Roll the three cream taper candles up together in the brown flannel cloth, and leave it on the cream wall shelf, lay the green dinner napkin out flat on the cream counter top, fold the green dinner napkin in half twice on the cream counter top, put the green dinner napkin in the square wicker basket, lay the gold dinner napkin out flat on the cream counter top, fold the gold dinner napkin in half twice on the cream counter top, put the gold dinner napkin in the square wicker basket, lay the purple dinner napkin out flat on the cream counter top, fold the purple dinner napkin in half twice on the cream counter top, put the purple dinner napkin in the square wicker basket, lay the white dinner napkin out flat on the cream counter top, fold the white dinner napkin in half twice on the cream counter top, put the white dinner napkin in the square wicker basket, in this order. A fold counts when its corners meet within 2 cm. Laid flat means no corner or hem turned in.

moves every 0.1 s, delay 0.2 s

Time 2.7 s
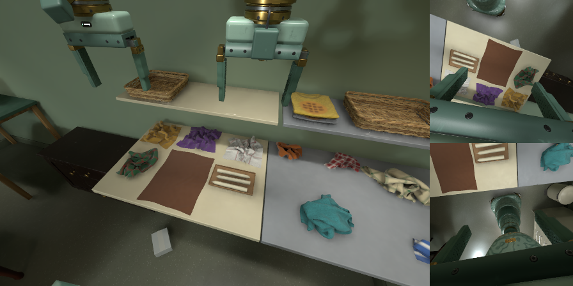C543 R515543326499600500598501482110e572497282 L444544341500600500401500517110e393502293 E509542

hold
E503511
L500500499 E512535
E521565
R500499499 E527583
R500499499 L500499500 E526580
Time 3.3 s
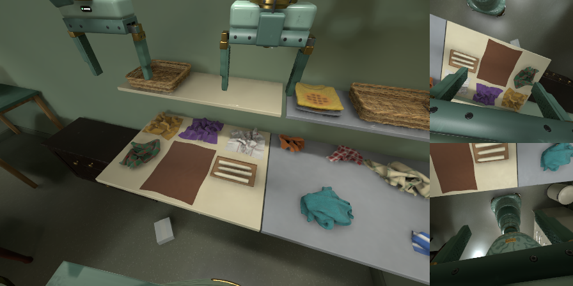C547 R518542326499600500598501479110e573496281 L447542343500600500402500520110e394501296 E511547

E519556
hold
hold
hold
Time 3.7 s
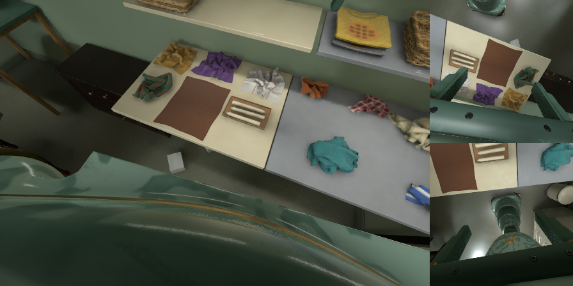C565 R527536327499600500595501469110e578490276 L459537351500600499404500530110e402495310 E517565

hold
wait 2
L499503498
L499507497
L497513496
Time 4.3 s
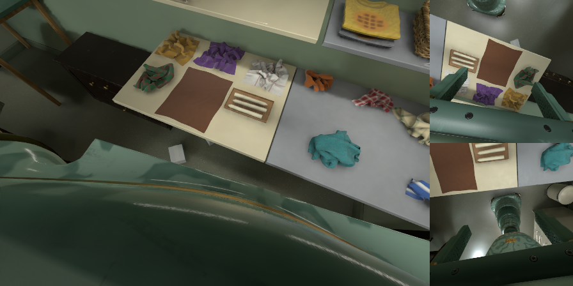C566 R528536327499600500595501469110e578490276 L460537352500600500405500530110e402495311 E517566

L496519495
L495525493
L494529492
L494532491
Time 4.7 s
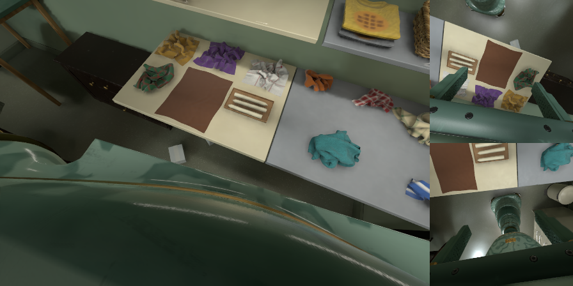C566 R528536327499600500595501469110e578490276 L459543350500600500405500530110e399498311 E517566

L493534490
L493536490
L493537490
L493537490
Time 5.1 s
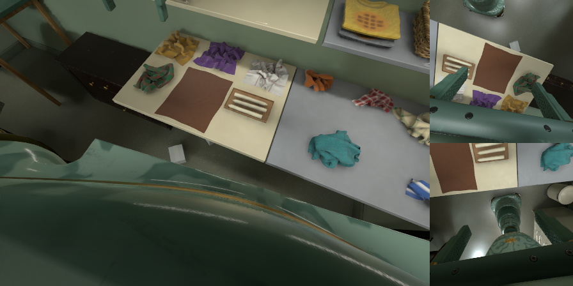C566 R528536327499600500595501469110e578490276 L456558346500600500405500530110e394505312 E517566

L493536490500501500500
L493533490
L494530491
L495526493
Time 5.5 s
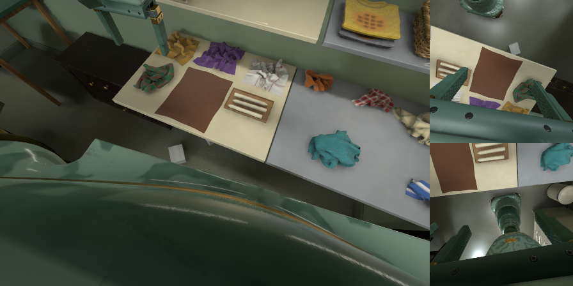C566 R528536327499600500595501469110e578490276 L453574342500600500405500531110e388514311 E517566

L496521494
L497515495
L498509497
L499504499
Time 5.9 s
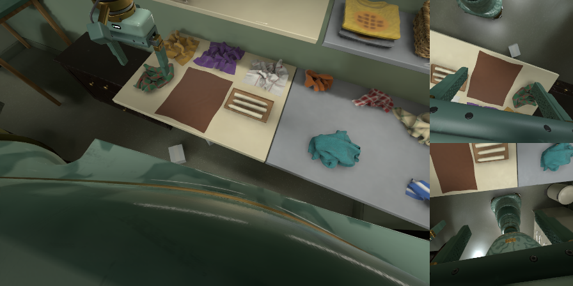C566 R528536327499600500595501469110e578490276 L451585339500600500405500531110e386520311 E517566

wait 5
L500499499
hold
hold
hold
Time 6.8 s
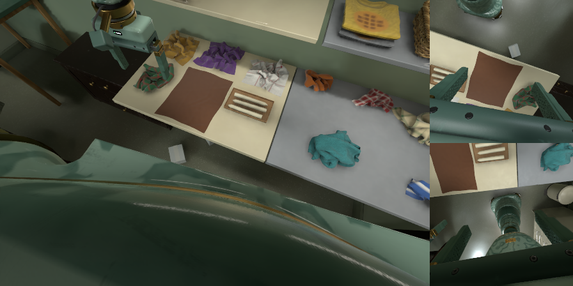C566 R528536327499600500595501469110e578490276 L450586339500600500405500531110e385521311 E517566

R499500499500500501500
R497501499500501502500
R494501498499503505500e503502500
R490501498499505508500e505502500
R487502497498506510500e507504500
R483501496497508513500e508506501
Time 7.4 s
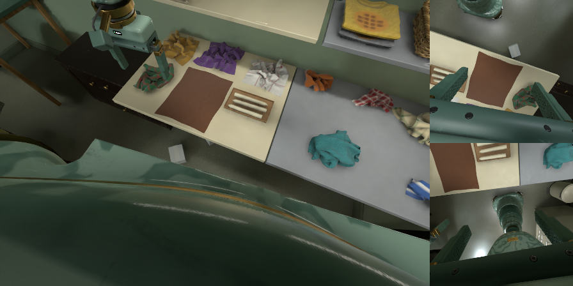C566 R527536327496600500594504467110e579491276 L450586339500600500405500531110e385521311 E517566

R479500495496510516500e510507500
R476497495495512519500e512508500
R472493494493515522500e513510501
R470488494490518524500e514510500
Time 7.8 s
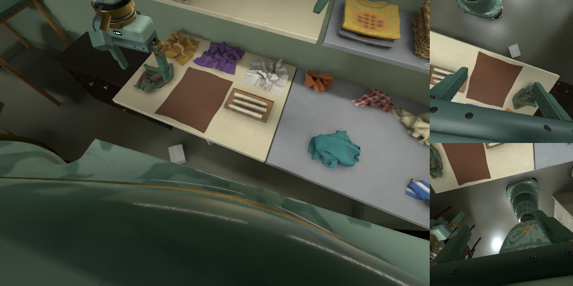C566 R520537326477597498587519456110e582493276 L450586339500600500405500531110e385521311 E517566

R469483494486520526500e515512500
R469477495482522529500e517514499
R471469497478525531500e519515498
R476461501473527533500e520516497
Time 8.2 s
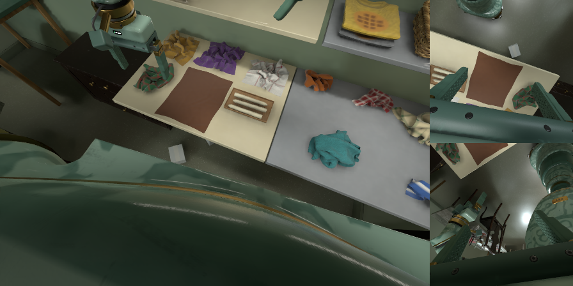C566 R507532324445583495563538432110e587497276 L450586339500600500405500531110e385521311 E517566

R482456506468527534500e520517497
R490452512463528535500e520518496
R500450519458528536500e521520495
R511451526452527537500e521522494
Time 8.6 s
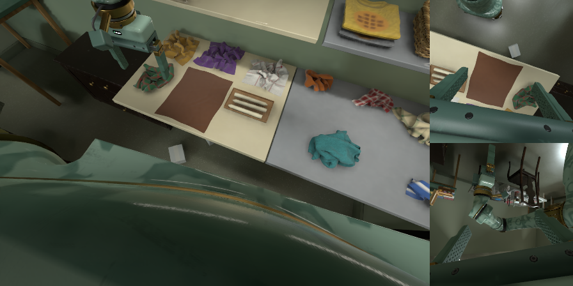C566 R496517324411546499514524404110e595503275 L450586339500600500405500531110e385521311 E517566

R523457532448526539500e521521492
R534466538445525540500e521522491
R543478542442523541500
R550493543441521541500
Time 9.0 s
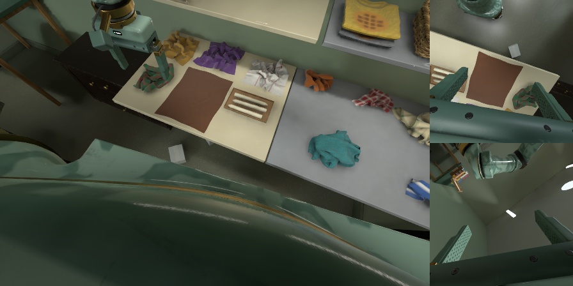C566 R500496335403499522480454414110e603510272 L450586339500600500405500531110e385521310 E517566

R555510541440520542500 L500500499
R556527536440520542500
R555542528442520539500
R551556520446521533500
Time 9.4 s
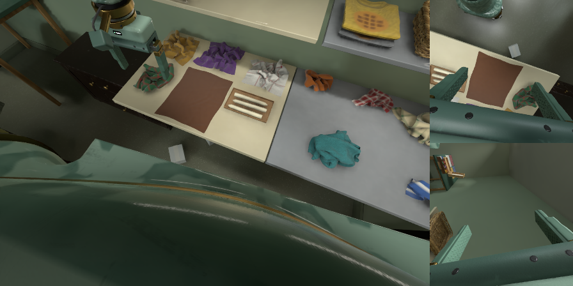C566 R521493353424481562513402486110e611519267 L450586339500600500405500531110e385521311 E517566

R543566511452521522500e509516492
R535571503458520510500e506514495
R528574494463516500500e503511498
R522575485466512493500e500509501 Le500500500
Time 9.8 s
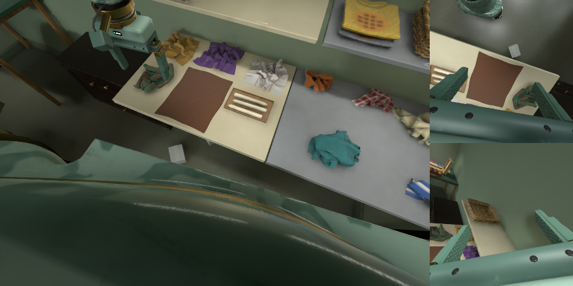C566 R543516362452510587563435543110e617527262 L450587339500600500405500531110e385521311 E517566

R517574478467507489500e499508504
R512573472468503486500e496511507
R509569468470499484500e495513508
R507564464472495484500e492513511
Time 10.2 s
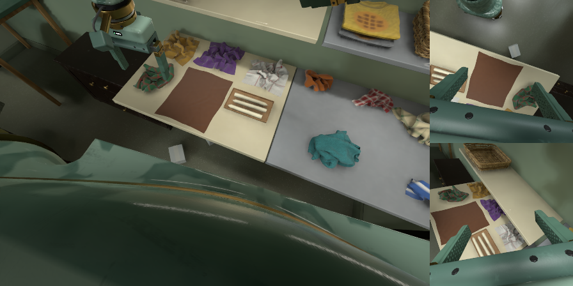C566 R553548356469556577570458558110e618531262 L450586339500600500405500531110e385521311 E517566

R506556463474493485500e493513509
R505548463476492486500e492514510
R505539465479490487500e492512509
R505534467481489488500e493511508
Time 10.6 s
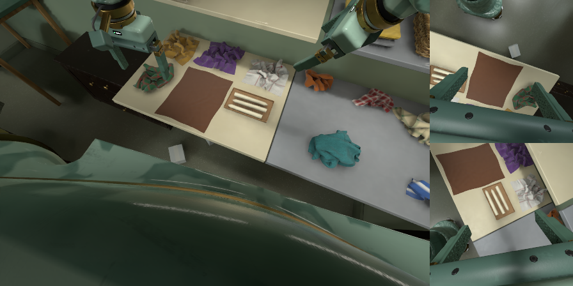C566 R556575342482587546559472576110e615537265 L450586339500600499405500531110e385521311 E517566

R505526471483490490500e494510506
R504521474485491492500e494509506
R503515478488491493500e496507504
R503512483491493495500e496508503
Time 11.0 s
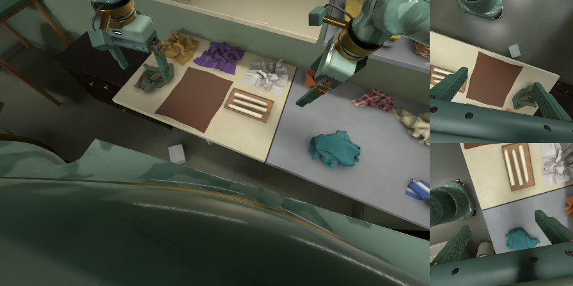C566 R558590328492598517544488589110e613542268 L450586339500600500405500531110e385521310 E517566

R503509488493494496500e497506502
R502506492495496497500e498503502
R501503495
R500500498
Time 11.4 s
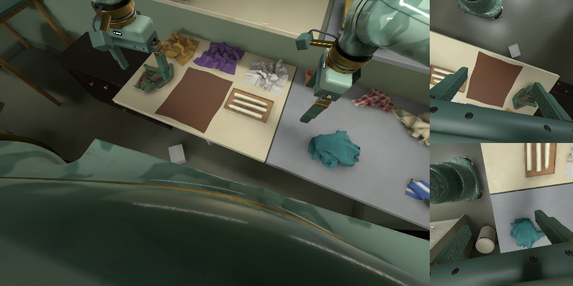C566 R559596320499600503533498594110e612546269 L450587339500600500405500531110e385521311 E517566

hold
hold
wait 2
B502503499
B506509498
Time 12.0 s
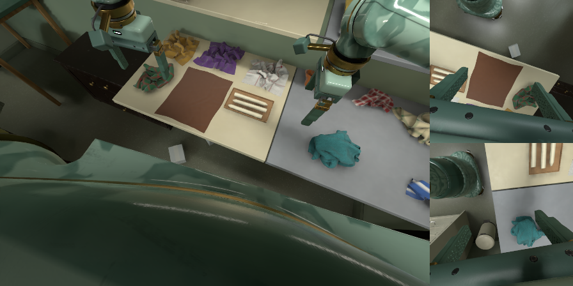C566 R559596319500600500531500595110e611546269 L450586339500600500405500531110e385521311 E517566

B510515496
B513520495
B517526494
B520530492
